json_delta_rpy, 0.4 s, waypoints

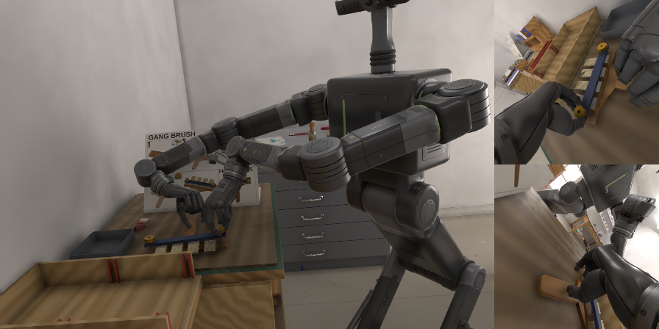R 464 -312 45, 1 47 -88, -72 61 32, 19, tips 14 23 124, 15 71 125, 6 43 74, -10 40 66, -22 39 60. L 441 -185 60, 0 1 -100, -94 -33 -1, 19, tips 14 -30 124, 25 -64 126, 6 -63 125, -10 -40 62, -20 -39 57. Base. Camera 822 660 473, -48 -84 -25, -85 52 -10

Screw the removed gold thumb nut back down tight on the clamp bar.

{"right": {"position": {"x": -0.6, "y": 0.2, "z": -6.3}, "rotation": {"roll": 0.0, "pitch": 0.8, "yaw": -0.2}, "grip": 0.36, "thumb": {"thumb_x": 3.7, "thumb_y": -14.2, "thumb_z": 1.0}, "index": {"index_x": -0.1, "index_y": 0.0, "index_z": 0.0}, "middle": {"middle_x": 0.0, "middle_y": 0.1, "middle_z": 0.3}, "ring": {"ring_x": 0.0, "ring_y": 0.1, "ring_z": 0.1}, "little": {"little_x": 0.2, "little_y": -0.1, "little_z": 0.0}}, "left": {"position": {"x": 0.7, "y": -0.6, "z": -0.3}, "rotation": {"roll": -0.4, "pitch": 0.4, "yaw": -45.0}, "grip": 0.04, "thumb": {"thumb_x": 1.4, "thumb_y": -13.8, "thumb_z": -3.9}, "index": {"index_x": -2.2, "index_y": 9.6, "index_z": -3.2}, "middle": {"middle_x": -0.2, "middle_y": 4.3, "middle_z": -1.6}, "ring": {"ring_x": 0.1, "ring_y": 0.1, "ring_z": -4.4}, "little": {"little_x": 0.0, "little_y": -0.1, "little_z": -3.6}}}
